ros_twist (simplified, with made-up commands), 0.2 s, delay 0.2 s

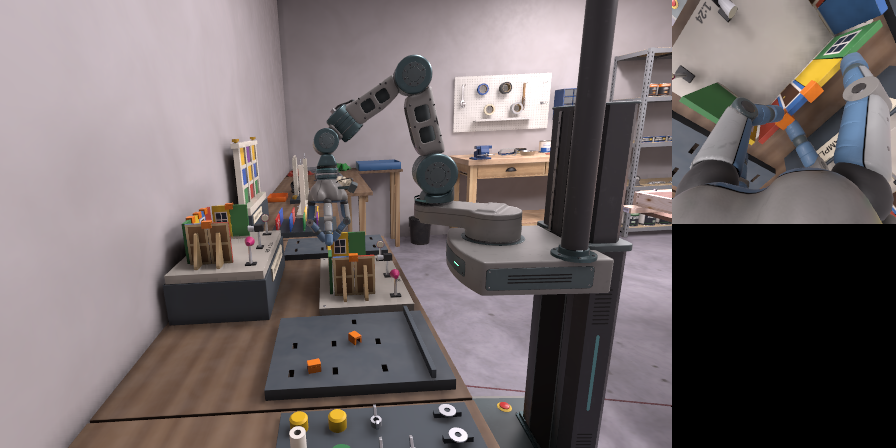R 496 -41 107, 0 17 -99, 100 6 1, 9, tips 0 -13 155, 97 0 156, 0 15 156, -98 0 155. Base. Camera 421 988 402, 5 -97 -24, -100 -4 -5

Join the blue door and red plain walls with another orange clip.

twist: {linear: {x: 0.002, y: 0.000, z: -0.028}, angular: {x: 0.00, y: 0.00, z: 0.00}}
gripper: {position: 0.000}
thumb: {thumb_x: 0.000, thumb_y: 0.000, thumb_z: 0.000}
index: {index_x: 0.000, index_y: 0.000, index_z: 0.000}
middle: {middle_x: 0.000, middle_y: 0.000, middle_z: 0.000}
ring: {ring_x: 0.000, ring_y: 0.000, ring_z: 0.000}
cmd_vel: {linear: {x: 0.000, y: 0.000}, angular: {z: 0.00}}
